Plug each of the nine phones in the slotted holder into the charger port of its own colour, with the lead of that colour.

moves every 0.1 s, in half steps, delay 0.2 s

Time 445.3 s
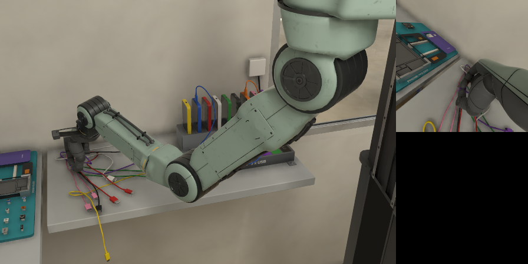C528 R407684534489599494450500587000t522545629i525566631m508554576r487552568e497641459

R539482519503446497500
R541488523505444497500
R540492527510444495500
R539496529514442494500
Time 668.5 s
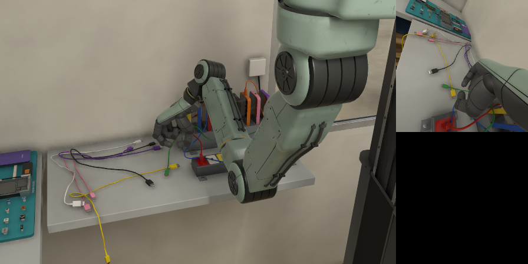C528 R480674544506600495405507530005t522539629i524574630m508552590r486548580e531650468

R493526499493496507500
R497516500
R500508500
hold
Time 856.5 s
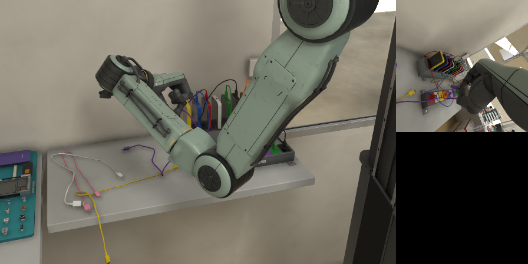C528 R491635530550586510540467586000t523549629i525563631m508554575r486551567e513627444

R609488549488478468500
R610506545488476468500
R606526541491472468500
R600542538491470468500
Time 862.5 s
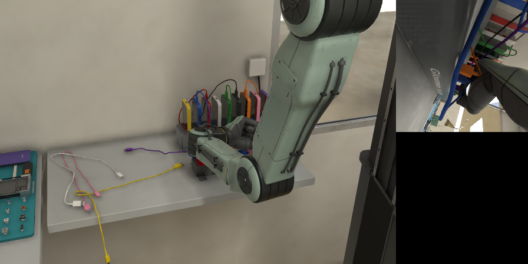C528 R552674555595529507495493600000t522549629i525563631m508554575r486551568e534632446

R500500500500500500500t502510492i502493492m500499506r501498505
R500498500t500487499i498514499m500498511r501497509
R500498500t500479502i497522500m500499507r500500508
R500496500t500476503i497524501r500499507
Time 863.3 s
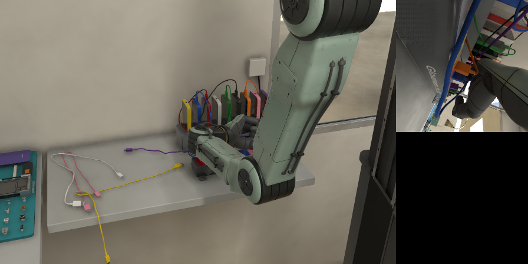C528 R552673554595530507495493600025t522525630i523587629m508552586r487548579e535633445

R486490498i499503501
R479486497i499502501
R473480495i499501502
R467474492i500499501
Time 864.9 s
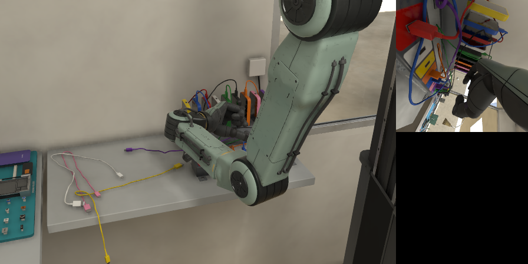C528 R537660550595532507495494600021t522528629i522584631m508552589r487548579e531632443

R426466490495498533500i501495500
R406466491494498540500t500498499i500497499
R392472495494498546500t501506496i502488495m500500497r500501498
R384480501494498548500t500496500i500498500m499500500r500500501
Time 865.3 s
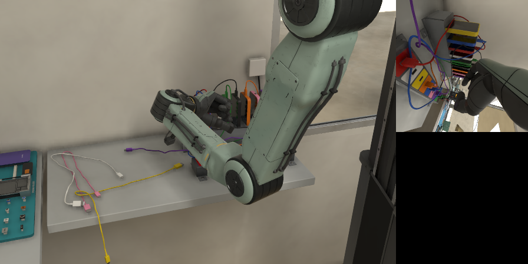C528 R522654548585552508495494600008t522538629i524577631m508552589r487548579e528632444

R384494510494498548500t500501501r500500501
R386508517494498548500t500501500i500500501m500500501r500500501
R388518526493498550500t501512495i502489495m500500497r500500497
R390528536493498550500t500501500i500501500m500500501r500501500
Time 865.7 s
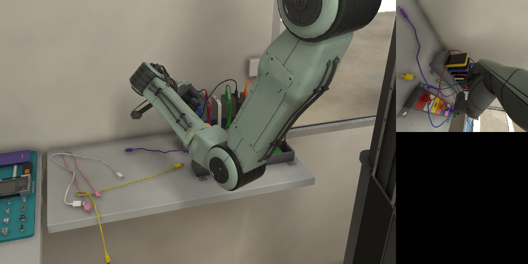C528 R496652549561579506494496600007t522537628i524573630m508552589r487548580e520627450

R396538544494498548500i499505502r500500501
R404548548496498550500
R414556552496498550500
R424562553496496547500
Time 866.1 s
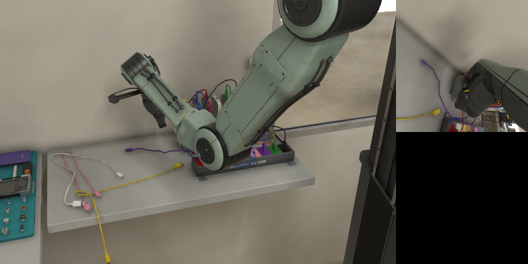C528 R470660557530595503493499600003t523540628i524573630m508552589r487549580e513621459

R438564546498498541500
R454562537499500534500
R470554527500498524500
R483542519501500517500
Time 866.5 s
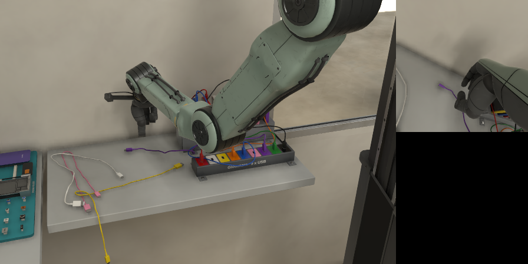C528 R453674568499600499492501600006t522538628i524574631m508552590r487548580e511615468

R494530510501500511500
R499518504
R501510501
hold
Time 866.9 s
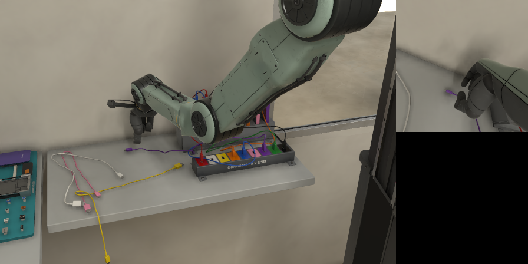C528 R449681571488599499491500600006t522538628i524574631m508552590r487548580e510612472

R501502499
hold
hold
hold
R500514497500504500500
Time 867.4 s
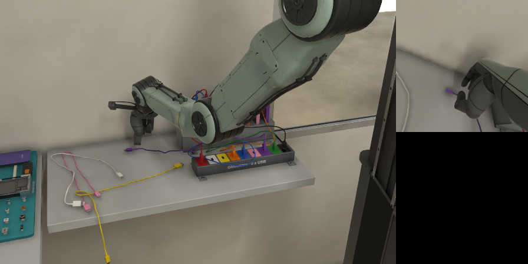C528 R449682571488599499491500600006t522538628i524574631m508552590r487548580e510612472

R497528495500508500500
R495538493500510500500
R495540493500508500500
R496530496500506500500
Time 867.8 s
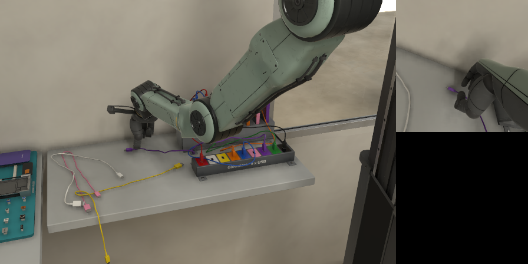C528 R448686571488599499495500600006t522538628i524574631m508552590r487548580e509612472

R497516500
R500508500
hold
hold
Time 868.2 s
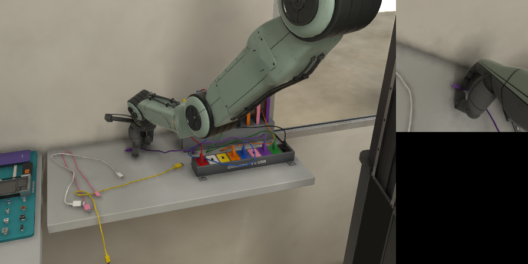C528 R447692570487599500498500600005t522539628i524574630m508552590r487548580e507609473

Rt500504500i500497500
Rt499506501i500495501
hold
Ri501495500
Rt500502500i500495500
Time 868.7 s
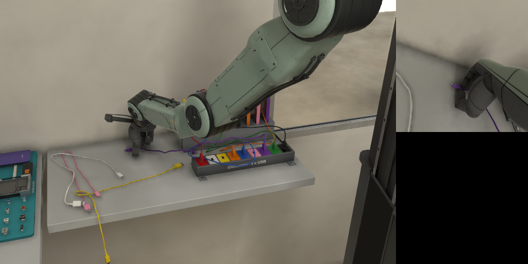C528 R447692570487599500498500600001t522542628i524572630m508552590r487548580e507609473

Rt501502500i501495500
Rt500503500i500495500
Rt500503500i500495500
Rt500504500i501495499
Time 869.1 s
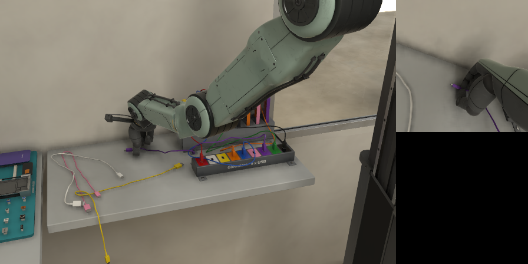C528 R447692570487599500498500600000t522545628i525566631m508552590r487548580e507609473

Rt500504500i501495499
Rt501505497i501495497m500500499r500500499
Rt502517490i503484489m500500497r500500497
Rt505527481i506475480m500500496r500500496
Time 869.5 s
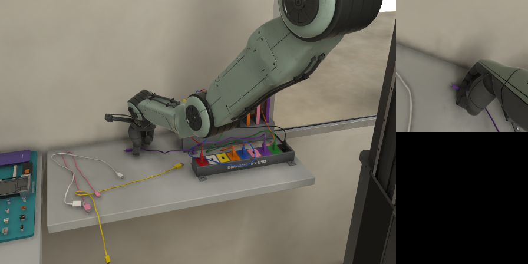C528 R447692570487599500498500600000t522547629i525563631m508552590r487548580e507609473

Rt505528480i506474479m500500496
Rm500500496r500500496
Rm500500496
Rt506527481m500500496r500500497
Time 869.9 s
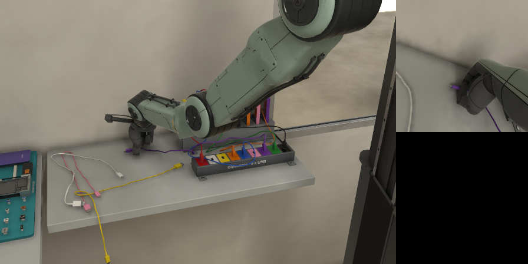C528 R447692570488599500498500600000t522550627i526560629m508552586r487548576e507610473

Rm500500496r500501497
Rm500500496r500501497
Rm500500496r500501497
Rr500501497
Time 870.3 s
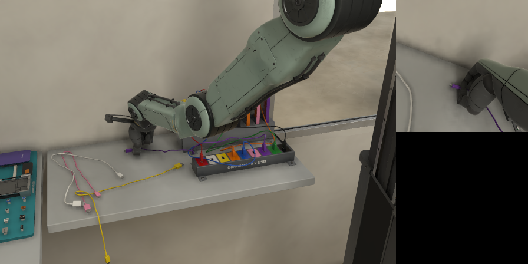C528 R447692570488599500498500600000t521550627i526561629m508553581r487549573e507610473

Rm500501498
R500498500m500501498r500501498
R500490500r500502499
R500478500m500501499
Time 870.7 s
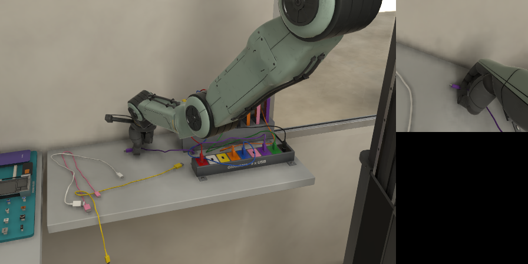C528 R447692570488599500498500600000t521550627i526561629m508553577r487550569e507610473

R500468500t507526483i506476481r500501499
R500472500t506522486i505479484m500501499r499501498
Rt505519489i504482488m500501497r499501497
Rt504515492i503485491
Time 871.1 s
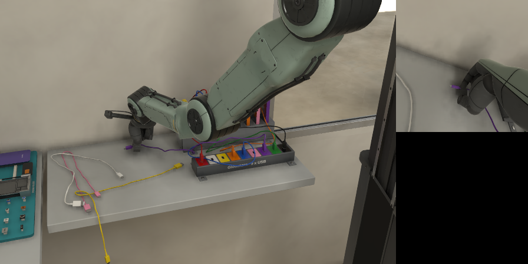C528 R448688570488599500498500600000t521550627i526561629m508554575r487552568e508611472

Rt504513493i503487492m500500499r500500499
Rt504513493m500499501r500500501
Rm500499502
hold
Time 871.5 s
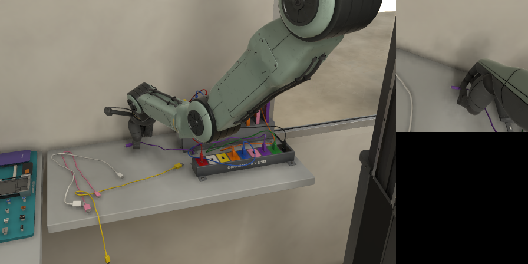C528 R447687570488599500498500600000t521549628i525561630m508555573r486552565e508611472

hold
R501488499501498499500m500500501r500499501
R504476498504496496500
R511460497507492493500
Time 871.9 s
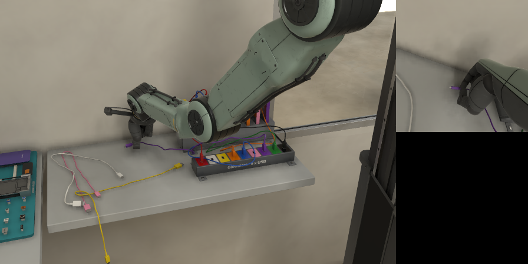C528 R447687570488599500498500600000t521549628i525561630m508554575r486553566e508611472

R518444495509488490500
R526428491513486485500t504515492i503486490
R532420488515484484500t505519489i504482487
R542414486516482482500t506522486i505479484
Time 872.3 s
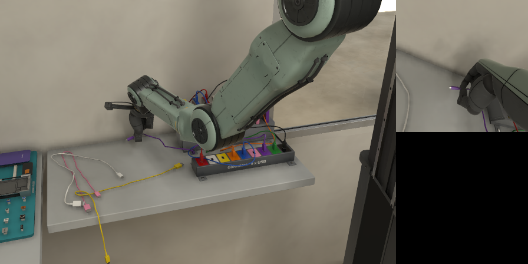C528 R450678570493600504492495600000t521549628i525561630m508554575r486552567e511615468

R553412486516482479500t506524484i505477482
R560412487516480479500t507527481i506475479
R566414486517480481500t507528480i506474478
R569416486519480479500
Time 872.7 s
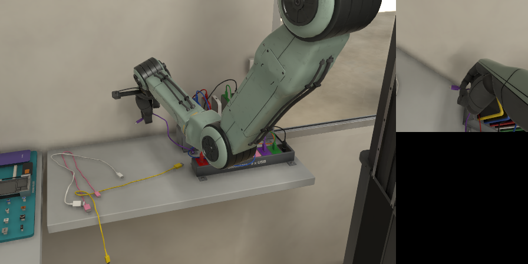C528 R460659567505598517478485596000t521550627i526561630m508554575r486552567e517622460

R571418486517480478500
R574424489516482479500
R577428491516482479500
R583438497519480479500
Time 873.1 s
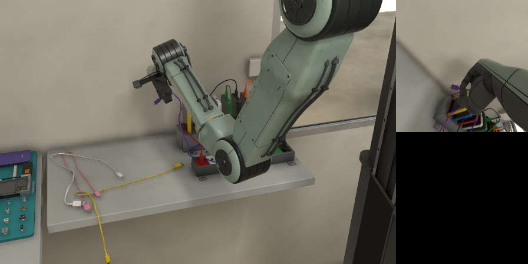C528 R475639565516593532460476589000t520550628i526561630m508554575r486552567e524627455

R588450503519480479500
R596464510519480479500
R600474517519482479500t507527480
R603486522516482479500t507527481i506475479
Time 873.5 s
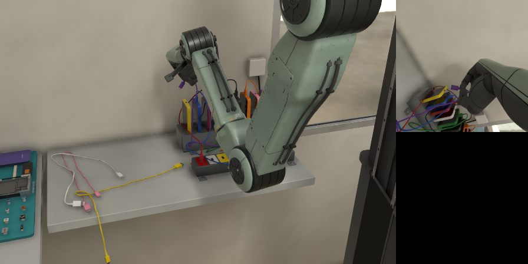C528 R494625564523585548444472578000t520550628i526561630m508554575r486552567e532630451

R605492526517480481500t507528480i506474478
R604498534519480479500
R600502541519482479500
R595506550519482479500
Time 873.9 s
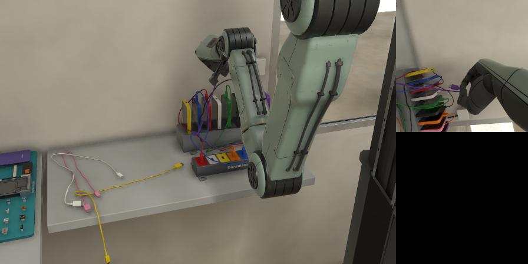C528 R516621569527573562428472564000t520550628i526561630m508554575r486552567e541632447

R590510558519480479500
R582516565519480479500
R572522569519480479500
R559532569517480481500
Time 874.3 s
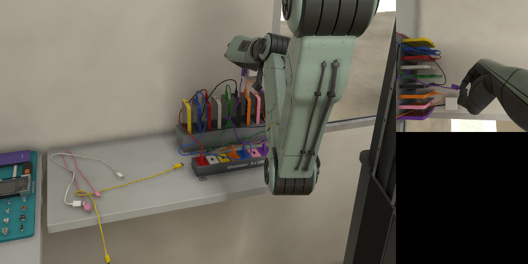C528 R538621581527559576415477548000t520550628i526561630m508554575r486552567e549632450

R548542567517482483500
R530550556516486485500
R515552543512488487500
R506548527507492493500
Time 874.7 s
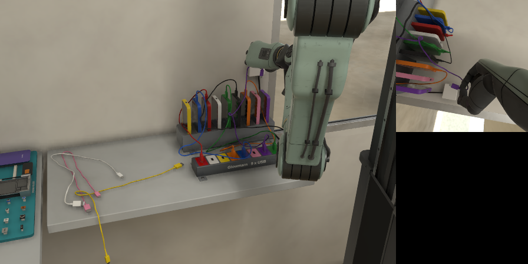C528 R552628597522545587407484532000t520550628i526561630m508554575r486552567e555628459

R501540514504496496500
R500526506
R499512501t506524484i505477482m500500499r500501499
R499506499t505521487i504480485m500501497r500501498
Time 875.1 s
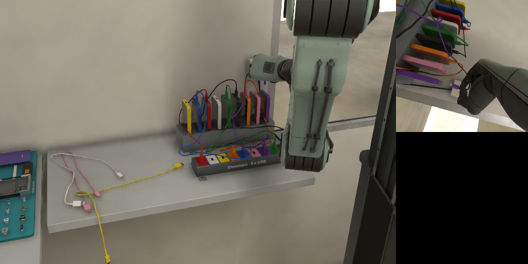C528 R554638604519537591404488525000t520550628i526561630m508554575r486552567e557626463

R499502499t505517490i504484489
Rt504514492i503487491m500501499
Rm500500501r500500501
Rm500499502
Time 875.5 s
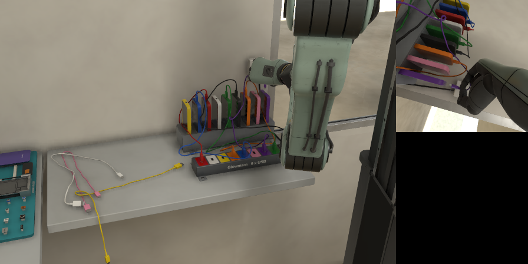C528 R554640604519537591404488525000t520549628i526561630m508555573r486552566e557626463

Rm500499502
hold
Rm500500501
R500500497501496501500
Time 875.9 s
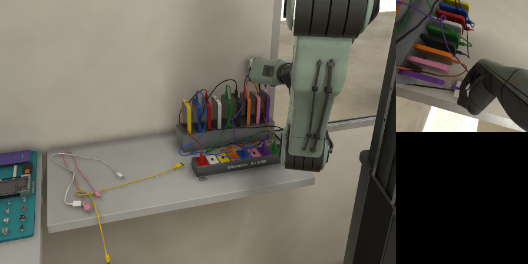C528 R554640604519537591404489525000t520549629i525561631m508554574r486552566e557626463

R501500496506490502500
R502500494510482504500
R504502493514476505500i503486491
R504504493517472507500t505517490i504484489r500499501
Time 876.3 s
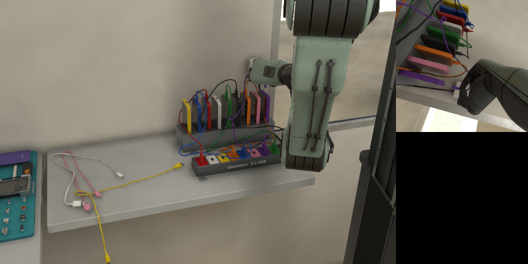C528 R554640604516536592403487521000t520549629i525561631m508554575r486552567e558626463

R502504491517472507500t505520487i504481486
R502500494514478505500t506523485i505479484
R501500496510484504500t506524484i505478483
Rt505520488i504481487m500500499r500501499
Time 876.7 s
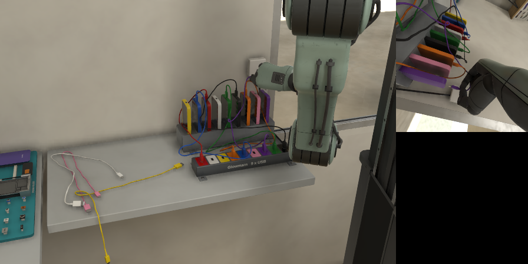C528 R554640602495524597402481500000t520549629i525561631m508554575r486552567e563623466

R500500500501496501500t504516491i503485490r500501498
R500500500500498500500t504514492i503486491r500501499
R500500500
Rm500500501
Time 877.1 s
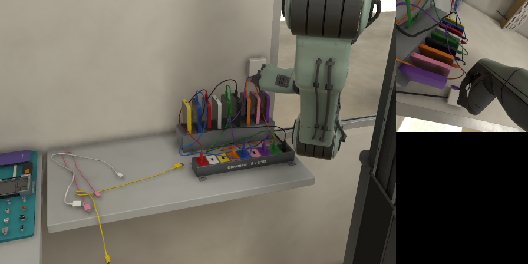C528 R553640602487519597402480491000t520549629i525561631m508554574r486552567e565621469

Rr500499501
hold
hold
hold
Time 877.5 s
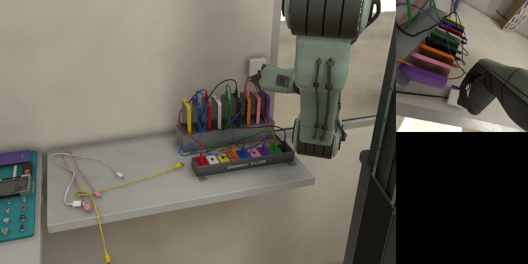C528 R553640602487519597402480491000t520549629i525561631m508554575r486552567e565621469

hold
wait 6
R500506500499498499500
R499510501500496497500
R500512500500496497500
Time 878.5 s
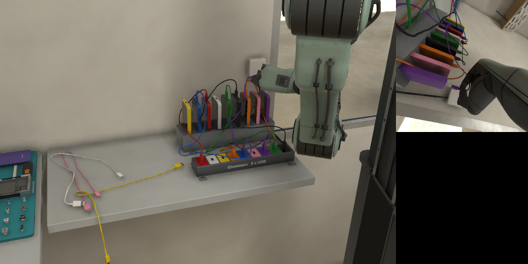C528 R553640602487519597402480491000t520549629i525561631m508554575r486552567e565621469

R500510500
R500508500
R499508499
R499508499
